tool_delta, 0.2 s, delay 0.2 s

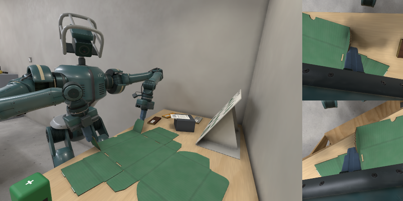R -241 295 527, 16 97 18, 63 -24 74, 0. L -36 296 760, -16 97 -18, 63 24 74, 0. Base. Camera 360, 1 22 97, 100 -6 0

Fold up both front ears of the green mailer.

R500554522494500500501 L500445522506500500501 B500500500
